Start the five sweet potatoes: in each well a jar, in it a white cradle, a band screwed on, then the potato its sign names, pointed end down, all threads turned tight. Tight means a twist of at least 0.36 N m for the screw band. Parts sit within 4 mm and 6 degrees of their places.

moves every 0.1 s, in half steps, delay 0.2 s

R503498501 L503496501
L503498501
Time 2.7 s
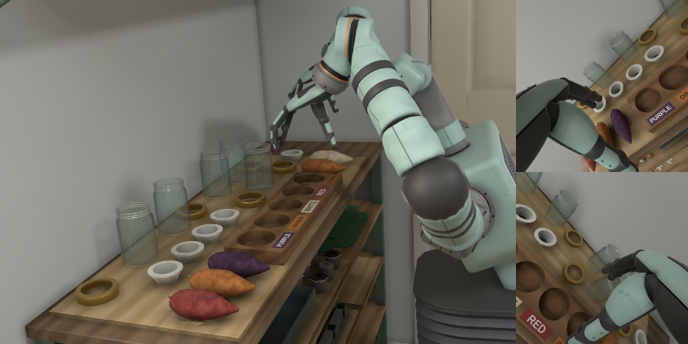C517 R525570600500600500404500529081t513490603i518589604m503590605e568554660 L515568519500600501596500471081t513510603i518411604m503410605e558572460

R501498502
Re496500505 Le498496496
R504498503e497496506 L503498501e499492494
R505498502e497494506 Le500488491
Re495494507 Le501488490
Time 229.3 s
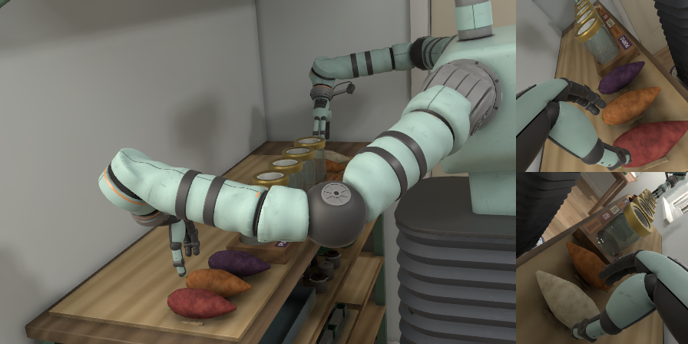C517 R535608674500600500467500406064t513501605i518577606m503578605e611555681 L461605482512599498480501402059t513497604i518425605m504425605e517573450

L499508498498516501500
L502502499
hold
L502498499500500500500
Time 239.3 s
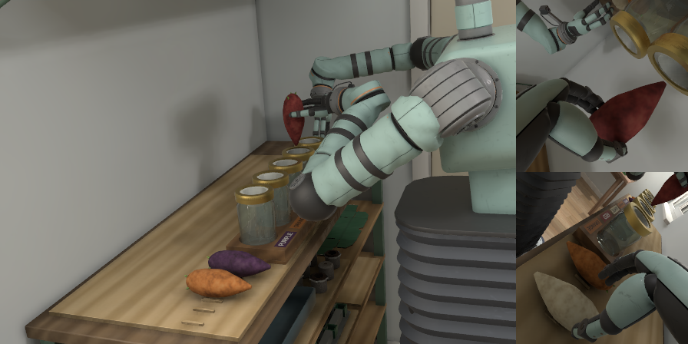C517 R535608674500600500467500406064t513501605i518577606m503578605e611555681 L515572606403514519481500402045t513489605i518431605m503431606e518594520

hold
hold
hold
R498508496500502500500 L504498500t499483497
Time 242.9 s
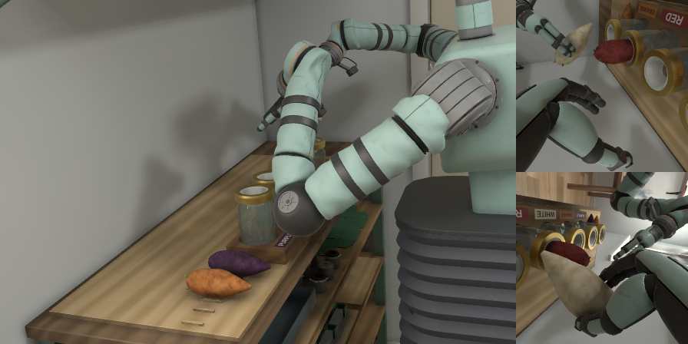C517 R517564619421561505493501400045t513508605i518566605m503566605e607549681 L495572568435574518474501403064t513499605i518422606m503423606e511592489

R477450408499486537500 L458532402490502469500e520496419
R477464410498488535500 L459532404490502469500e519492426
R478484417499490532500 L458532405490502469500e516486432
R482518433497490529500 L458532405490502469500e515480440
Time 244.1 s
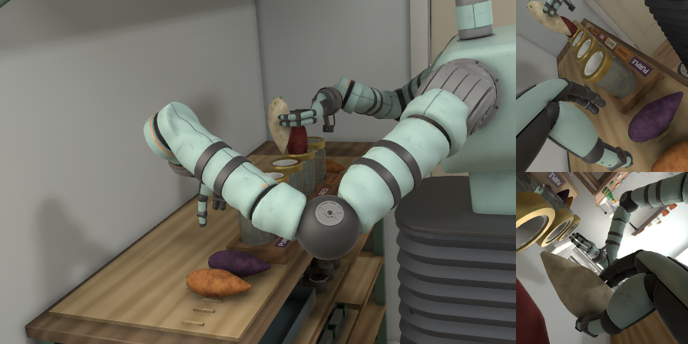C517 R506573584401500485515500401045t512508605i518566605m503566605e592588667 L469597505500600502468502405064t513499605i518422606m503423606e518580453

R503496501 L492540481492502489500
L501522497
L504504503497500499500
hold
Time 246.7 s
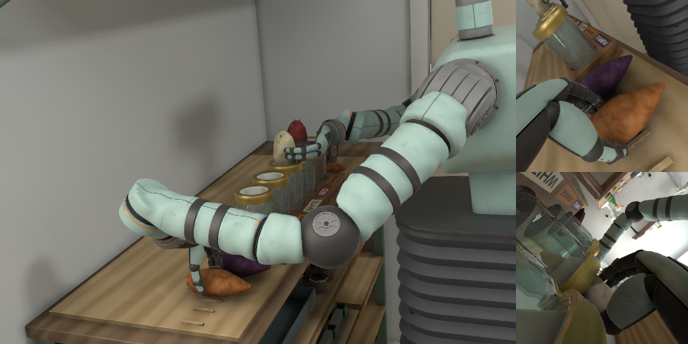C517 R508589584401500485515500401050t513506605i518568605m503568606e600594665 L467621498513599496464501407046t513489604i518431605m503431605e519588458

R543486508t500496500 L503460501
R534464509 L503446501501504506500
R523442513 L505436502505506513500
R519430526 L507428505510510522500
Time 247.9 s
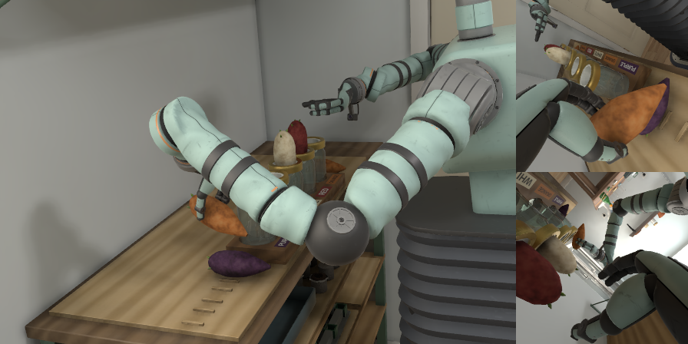C517 R524570608401507486514500401065t513500605i518577605m503577606e621552681 L472588508472594518445500416045t513490605i518432605m503432605e521585453

R507502551504512466500 L532470555521514527500
R507500551503512469500 L531474554520514525500
R508500548502510470500 L530474552521514523500
R506504549499510469500 L531472554521516523500e502538554
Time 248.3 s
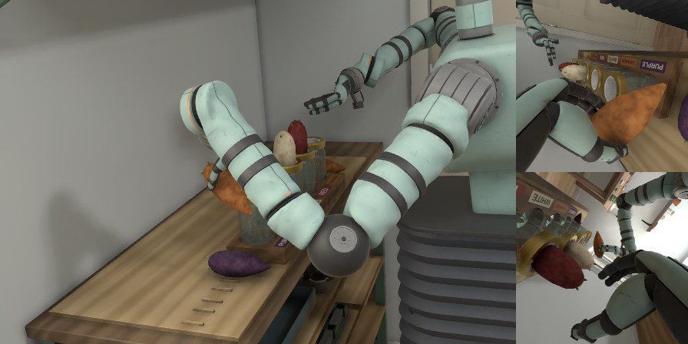C517 R524572619405531495506500400065t513500605i518577605m503577606e624530679 L478581521456583536436500423045t513490605i518432605m503433605e523594461

R505506552499512464500 L532472555524516523500
R504508554500512462500 L531474558526516522500
R504508554501512463500e498490496 L532472560526516522500
R505512552501512463500 L534472559527516524500
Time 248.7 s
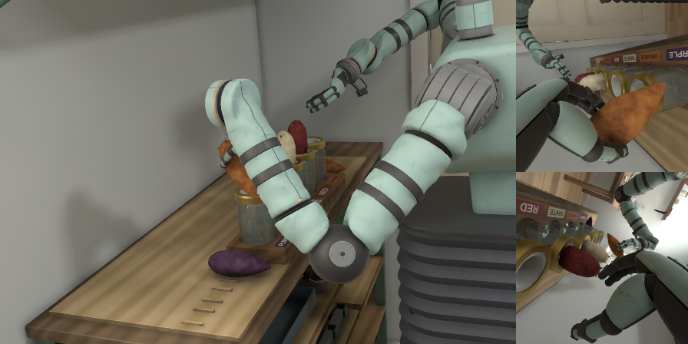C517 R526574631415553502498499400065t513500605i518577605m503577606e626522676 L484575534448566554428500430045t513490605i518432605m503433605e524603473

R505516552498514462500 L531474558528516523500e521534584
R503520548496512463500 L531476558528516521500e528532589
R503526544495512466500 L532482560528516519500t500482497i499510499m501506499e534530584
R500532538495512466500 L531496558528514519500e543530563
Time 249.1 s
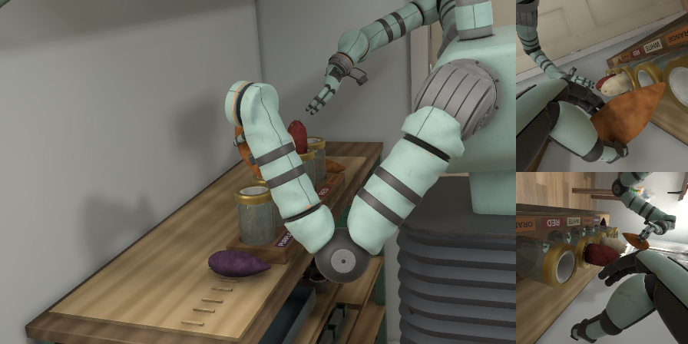C517 R527578643434575508488500401065t513500605i518577605m503577606e624521676 L491569548446544572420500440045t513490605i518432605m503433605e528610491

R499538532494512464500e456502503 L529510553527514517500e554532541
R500544525494512464500 L519520535524512514500e552528520
R501548518494512467500 L510526515516508509500e541522500
R499548510493512465500 L505520502510506506500e524514494
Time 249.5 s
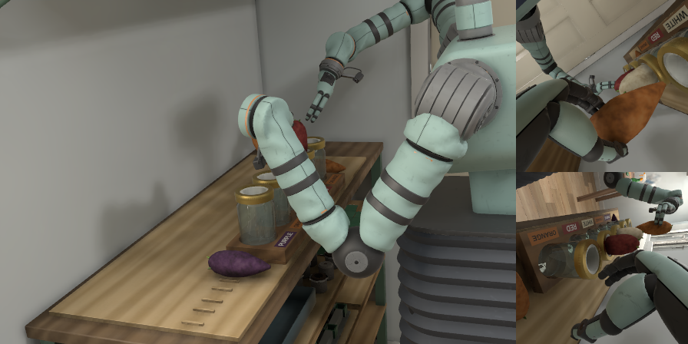C517 R528587652457590508479499402065t513500605i518577605m503577606e615520677 L497569561450521584414501449045t513489605i518432605m504432605e539617501

R498550505493512465500 Le509504495
R497550504492512468500
R498550501491510471500
R499540498491508475500
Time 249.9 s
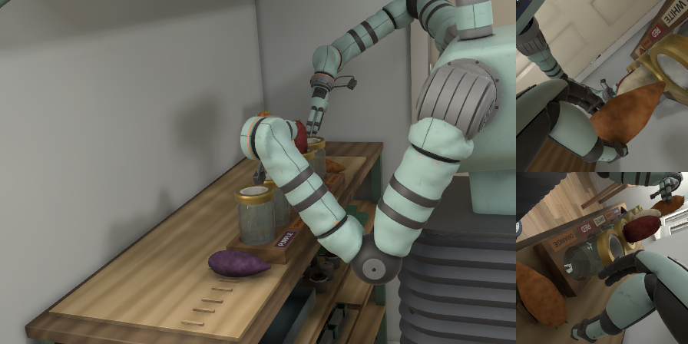C517 R528599654482598505471500404065t513500605i518577605m503577606e602521676 L498572562452513587412500452045t513489605i518432605m504432606e542618500

R499526498495506482500
R501514497497504490500
hold
hold
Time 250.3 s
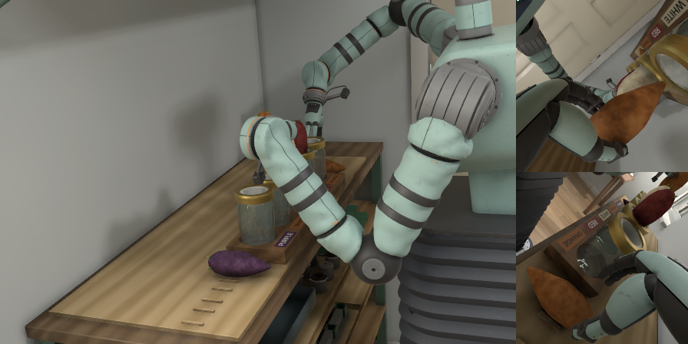C517 R528608655499600500465500406065t513500605i518577605m503577606e594525676 L498572562452514587412501452045t513489605i518432605m504432606e542618500

R502496499
hold
hold
L500498496t499483498i500511499
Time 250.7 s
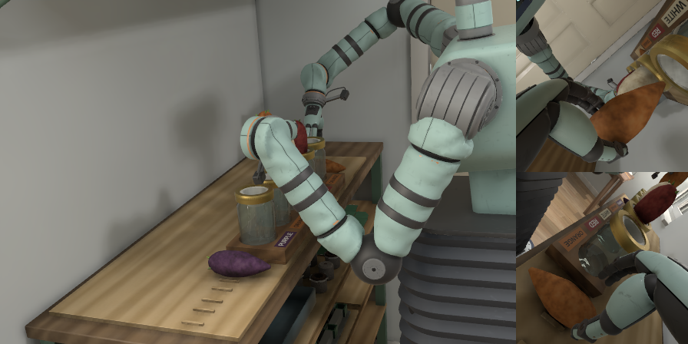C517 R528608655500600500465500406065t513500605i518577605m503577606e594525676 L498572562452514587412501452045t513489605i518432605m504432606e542618500

hold
hold
R501498497 L503498496
R503510496 L503508494e506504485
R504522498 L502522492e512508471
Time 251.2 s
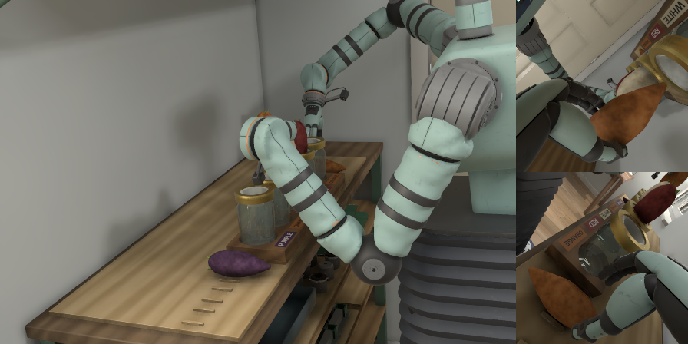C517 R528608655500600500465500406065t513500605i518577605m503577606e594525676 L498573562452514587412501452045t512490605i518432606m504432606e542618499

R503530496 L503532494e519510467
R503536496 L503538496e523510472
R503534496502502499500 L503544496e526510472
R501530497t500502500i500497500m500498500 L503546496e526508472
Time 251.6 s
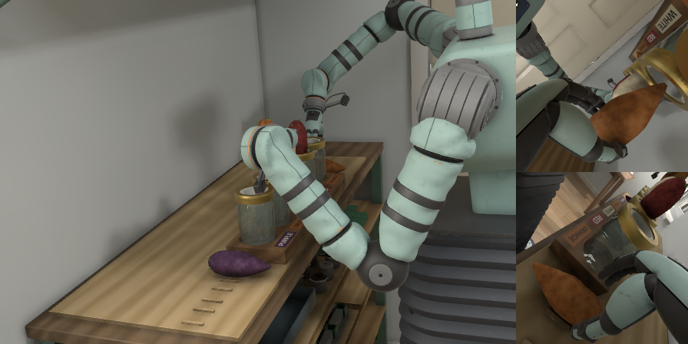C517 R528614654500600499465499406065t513500605i518577605m503577606e592528676 L498578561452514587412501452045t512490605i518432606m504432606e546620493

R502520499t500507500i500492500m500492500 L503536496e518506479
R504510498t500511500i500488500m500488500 L503522496t501487498i499508499m500505499e509502484
R503504496t500511500i500493500m500489500 L503510496t500495500i500503500m500502500e501500486
Rt500508500i500495500m500495500 Lt500501500i500499500m500499500e497496486
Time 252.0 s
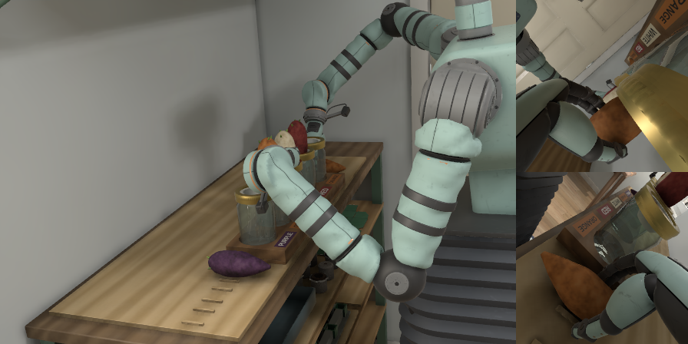C517 R528621654500600500464500407056t513504605i518572605m503573606e590531676 L498588561452514587412501452045t512490605i518432606m504432606e551622488

Rt500501500m500500499 Lt500501500i500499500m500499500
Rt500508500i499494500m500498499 L503496494t500502500i500498500m500498500
Rt501514499i499490499m500495499 L510494481t500502500i500498500m500498500
R502494499t501516498 L517492468t500505500i500495500m500495500
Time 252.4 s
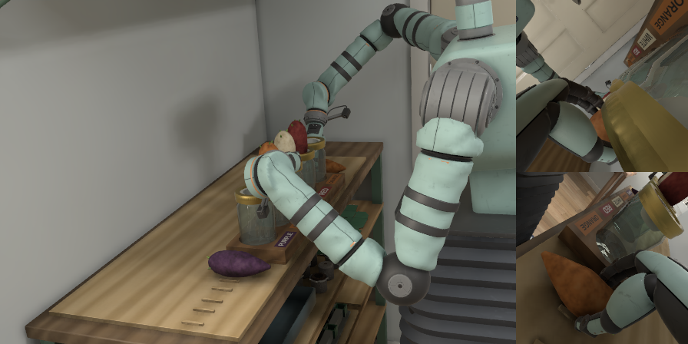C517 R528621654500600500464500407048t513508605i518567605m503568605e590531676 L498589560452514587412501452049t513492605i518431606m504431606e551622486

R502480499t501517498i500488498m500493499 L522490461497498499500t500507500i500492500m500492500
R501464497 L522490456494496497500
R503456496502498504500 L511490453486492491500
R504452498503496510500 L497490456479488486500i499499500
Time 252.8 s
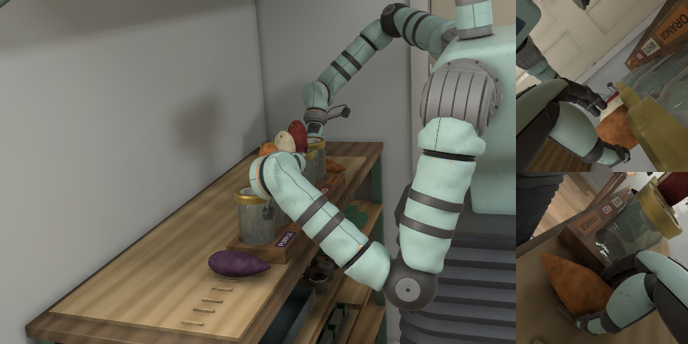C517 R528619654500600500464500407045t513509605i518567606m503567605e591529676 L502587554451515586413500450060t512497605i518424606m504424606e554621478

R504452498505492518500 L484490458475486484500
R503454496509488525500 L478490460474484482500e457466450
R505456497509486529500 L476492460473484480500e456460453
R505454497507486530500 L475494461473486480500
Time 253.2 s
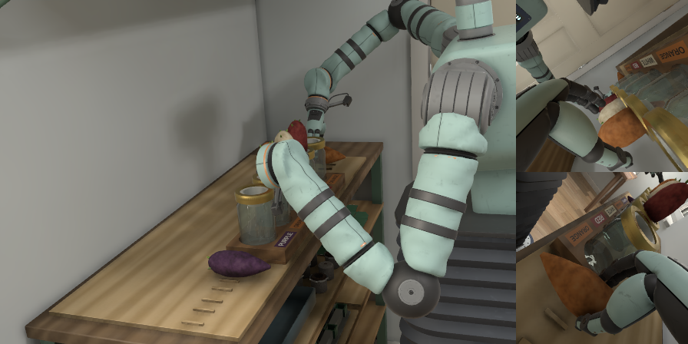C517 R528610654490599503468500405045t513509605i518566605m503567605e599525677 L500586544446534577418500442065t512499605i518422606m504422606e547615466

R506452499508486532500 L473494462475484479500
R508452498508484532500 L471494463475484479500
R507452496505484531500 L469492464477484478500
R505454497504486532500 L469494464476484477500
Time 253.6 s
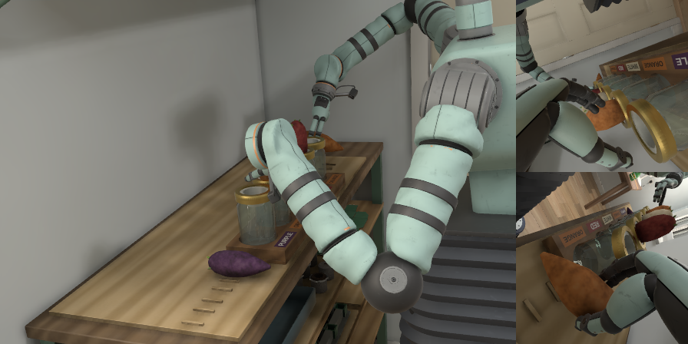C517 R528600654466594508479500402045t513509605i518566605m503567605e611523678 L494586535445557561426501433065t512499605i517422606m504422606e538604455

R504456495504486532500 L469498467478484476500
R503454494504486532500 L469500467479484477500e469450480
R504454491502486533500 L470504466479484477500
R503456489502484533500 L470510466480484475500
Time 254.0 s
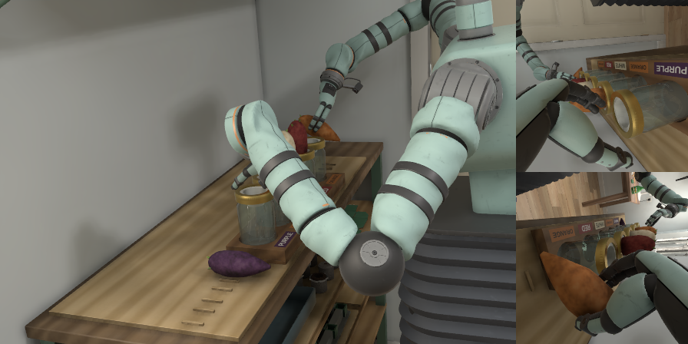C517 R528590653444583506490500400045t513509605i518566605m503567605e621524678 L487587528451576543434501425065t512499605i517422606m504422606e530592448

R503458485500484534500 L471516468481484474500
R501460481500486534500 L474522473481484474500
R499464478499486532500t499517498 L478530476481482474500
R497466474497486533500 L481534481483482473500
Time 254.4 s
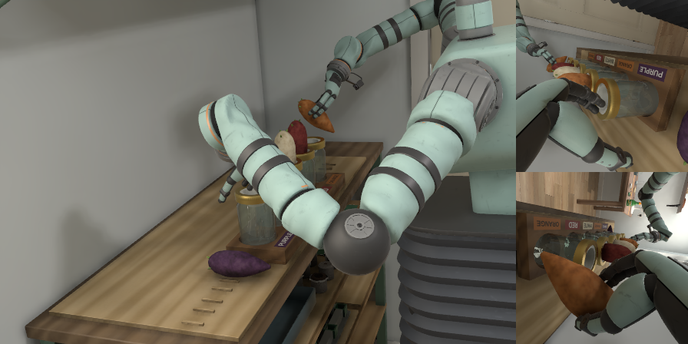C517 R528581650425566499501500400045t513509605i518566605m503567605e628525677 L480591520463589526444501417065t512499605i517422606m504422606e526582445

R498472467496484534500 L485538485485484472500
R496476463496484534500 L489540488485484472500
R497482461495484532500 L492540493486484474500
R496486459495484532500 L494538497488486474500
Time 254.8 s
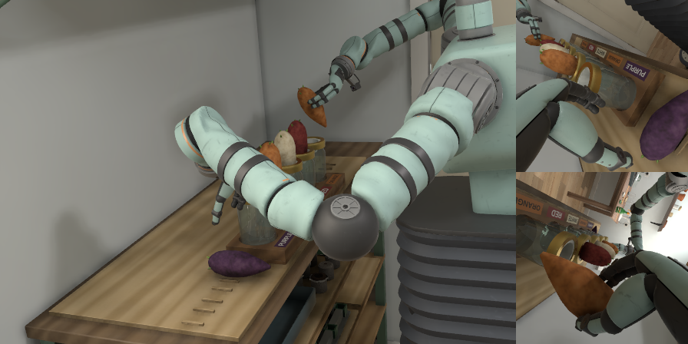C517 R527574644411545489513500401045t512509605i518566605m503567605e629526677 L477599516482598510455501411065t512499605i517422606m504422606e522578446

R495488457495486532500 L497530499491490480500
R494492460493486533500 L500518500493494488500
R495500462492486532500 L502506499497496495500
R494506464493488529500e456512508
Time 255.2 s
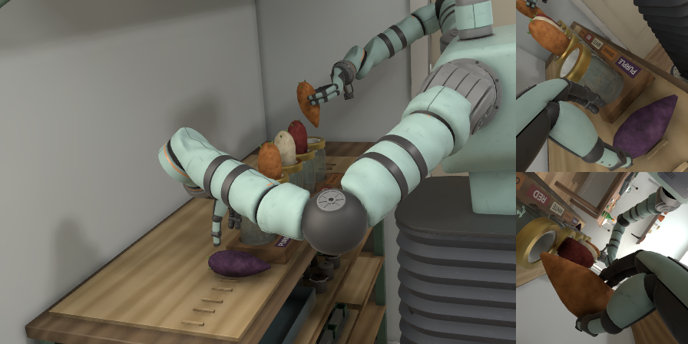C517 R525571635405522477524500403045t512509605i518566605m503567605e624527678 L476607515499600501464500407065t512499605i517422606m504422606e520578449

R498510476494490522500
R501510488497492515500
R503506496
hold
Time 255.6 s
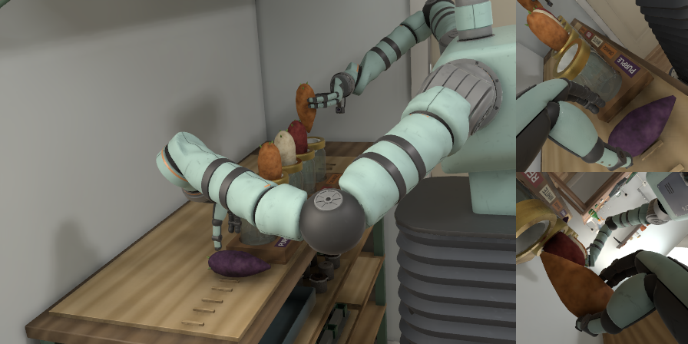C517 R524572628405502468532500405045t512509605i518566605m503567605e617530680 L476608515500600500465500406065t512499605i517422606m504422606e520578449

L504498498
hold
R502498499 L502500499
R504510498 L502510499
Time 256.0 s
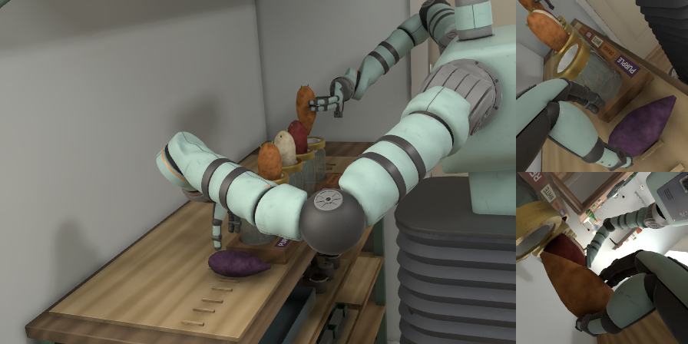C517 R524573628406501467533500406045t512509605i518566605m503567605e617530680 L476608515500600500465500406065t512499605i517422606m504422606e520578449

R504522498 L502522499
R504532498 L502532499e507528512
R504538498 L502538499
R504542498 L503536501
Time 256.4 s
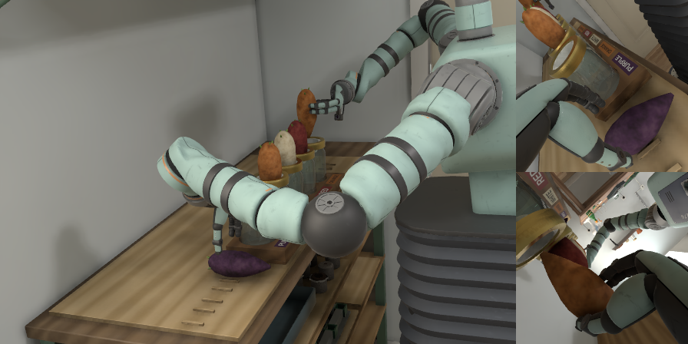C517 R524577628406501467533500406045t512509605i518566605m503567605e615532680 L476612515500600500465500406065t512499605i517422606m504422606e521582450

R504544498 L504532500t500499500i500501500m500502500
R502534499 L504522498t500493500i500507500m500508500
R502522499t501513499i499491499m500495500 L502512499t500489500i500510500m500511500
R504510498t500504500i500497500m500498500 Lt500490500i500510500m500511500
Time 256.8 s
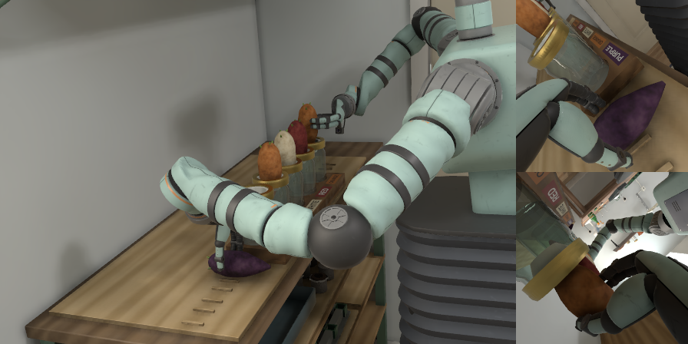C517 R524587628406500467533500406045t512509605i518566605m503567605e611537681 L476620515500600500465500406064t512499605i517423606m504423606e523586451

R504500500t500499500i500501500m500501500 Lt500491500i500508500m500505500
R504496500t499499500i500501500 Lt500503500i500500499m500500499
R507496501t499499500i500502500m500502500 Lt500496500i500502500m500502499
R516496505t499498500i500502500m500503500 L502498499t501489499i500506499m500505499
